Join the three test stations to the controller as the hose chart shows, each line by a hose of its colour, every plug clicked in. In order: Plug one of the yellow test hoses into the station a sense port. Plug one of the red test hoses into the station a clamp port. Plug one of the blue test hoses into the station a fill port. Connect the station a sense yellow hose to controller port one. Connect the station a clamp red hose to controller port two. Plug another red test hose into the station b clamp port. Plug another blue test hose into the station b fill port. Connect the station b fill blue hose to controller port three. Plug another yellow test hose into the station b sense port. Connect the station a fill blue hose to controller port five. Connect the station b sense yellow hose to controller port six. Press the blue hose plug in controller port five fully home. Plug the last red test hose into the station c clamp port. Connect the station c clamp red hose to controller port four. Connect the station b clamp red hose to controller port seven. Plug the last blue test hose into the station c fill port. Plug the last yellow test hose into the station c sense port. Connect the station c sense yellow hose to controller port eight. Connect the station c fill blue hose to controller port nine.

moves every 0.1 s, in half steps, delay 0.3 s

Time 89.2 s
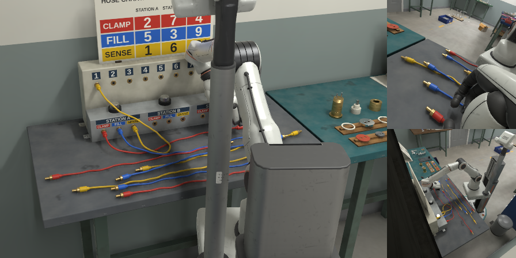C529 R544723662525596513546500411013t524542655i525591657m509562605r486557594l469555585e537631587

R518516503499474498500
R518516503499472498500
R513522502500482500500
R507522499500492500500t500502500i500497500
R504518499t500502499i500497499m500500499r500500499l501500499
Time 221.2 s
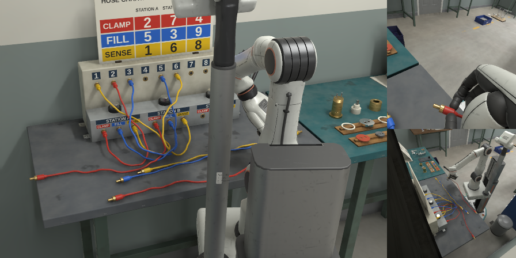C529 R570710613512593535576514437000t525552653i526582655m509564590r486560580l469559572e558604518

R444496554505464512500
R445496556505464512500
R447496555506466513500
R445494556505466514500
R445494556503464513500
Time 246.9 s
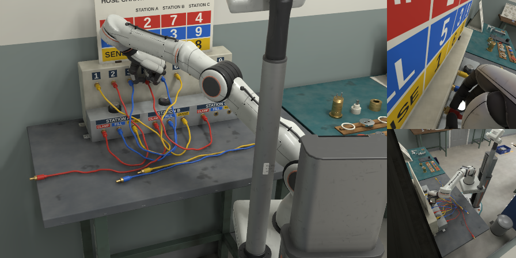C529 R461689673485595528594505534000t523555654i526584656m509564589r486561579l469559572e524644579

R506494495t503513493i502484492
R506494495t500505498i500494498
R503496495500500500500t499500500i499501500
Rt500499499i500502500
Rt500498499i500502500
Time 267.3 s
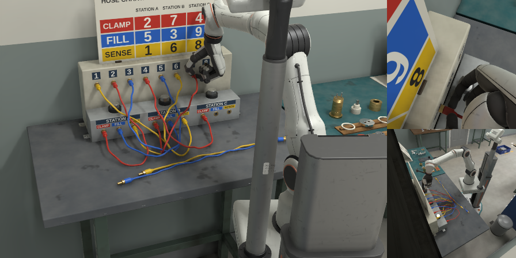C529 R503689687432573510572564527000t523554653i529583657m509564589r486561579l469559572e567613573

hold
hold
R500498500
R503498497t504512494i500484491
R503498497t501504498i499495498
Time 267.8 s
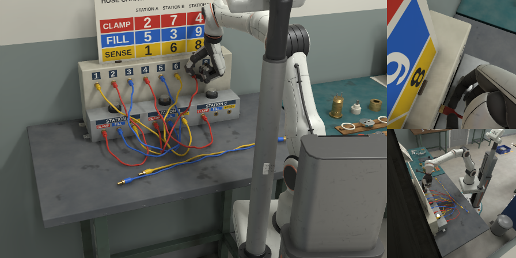C529 R503689687432573509572564526000t522554653i529583657m509564589r486561579l469559572e566614574

R503498497t499500500i500501500
Rt500499500i501502500
Rt500499500i501502500
Rt500498500i500502500
Rt500496500i500504500
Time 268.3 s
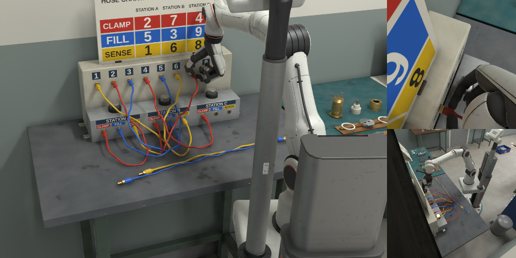C529 R503689687432573509572564527000t522552654i529584657m509564589r486561579l469559572e567614574

Rt500496500i500503500
hold
Rt501498501i498500500m500498507r500498506l501498505
Rt502498501i497500500m500499508r500498505l500498505
Rm500499508r500497509l501497508
Ri497499499m500500509r500500505
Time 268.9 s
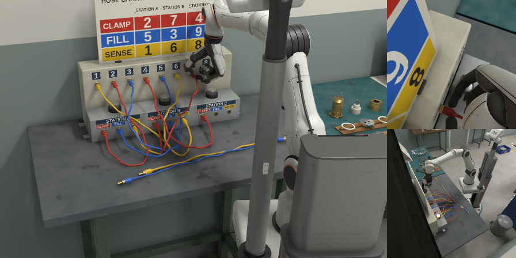C529 R503689687432573509572564527007t522548653i529588657m509564589r486561580l469559572e567614574

Rm500500508r499500505l500500504
Rr500500503l500500503
R505496496m500500503r500500503
R512488492r500499502l501500502
R522480486t501499500i500501500r500499502l501500502
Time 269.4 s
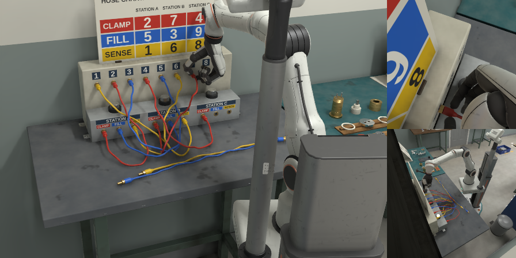C529 R503689687432573509572564527008t524546654i525588657m509562604r486559590l469556581e567614574

R534474475500504497500
R543474465500510494500
R546480455502520493500t500499500
R546492449504528489500t500499500i500501500
R546498446502532485500
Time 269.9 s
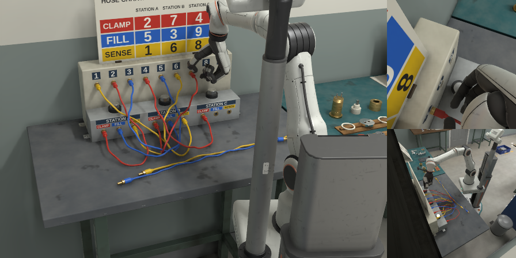C529 R509685683433574511573563526009t525545654i525588657m509562605r486557593l470556585e569611570

R546496446501534483500t500499500
R546496446500534484500
R546500446500534484500t500499500i500501500
R547504451497534484500
R545510458497532484500
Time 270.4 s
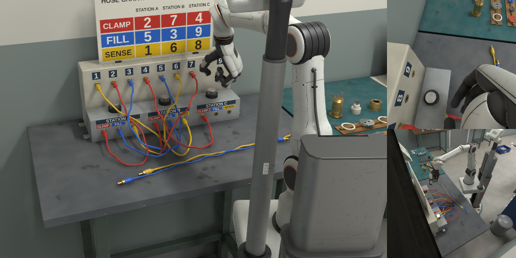C529 R522683671447579530584554506010t525544654i525589657m509562606r486557593l470556585e574606555

R545522466494532484500
R547534472494534484500
R550540478494536484500
R547540480494534484500
R547542480492534485500
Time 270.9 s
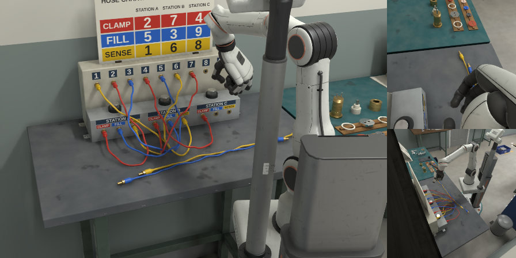C529 R535687661469585542588542479011t525543654i525590657m509562606r486557593l470556585e577604549

R548542482492534485500
R549542481492534485500
R548540482491534487500
R549540483489534488500
R549540483489534488500
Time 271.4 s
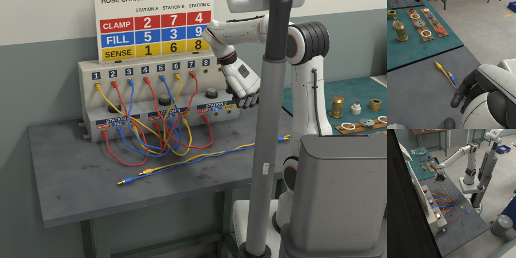C529 R549698656494590543581529450011t525543654i525590657m509562606r486557593l470556585e574606554

R549540483489534488500
R549540483491534489500
R551540485489532491500
R551540485488532492500
R551540485488534492500
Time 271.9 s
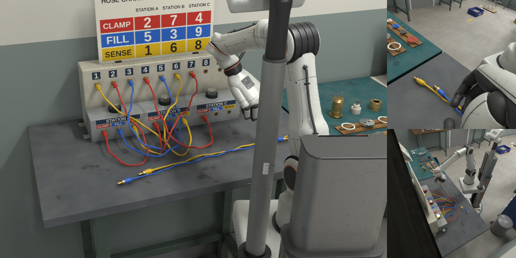C529 R563709651517593533564516424011t525543654i525590657m509562606r486557593l470556585e570609564

R549540486488532492500
R539532487489524494500
R529522491492518497500
R516510494496510498500
hold
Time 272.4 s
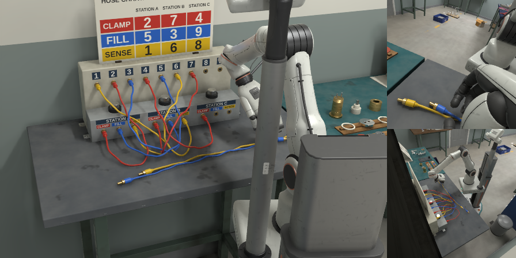C529 R577720646531594515539502408011t525543654i525590657m509562606r486557593l470556585e570614577

hold
hold
R514512488500498500500t500501500i500499500
R524526479500496500500t500505499i500496498m500500498r500500498l500500498
R520532480t500501500i500499500m499500500r500500501l500499500
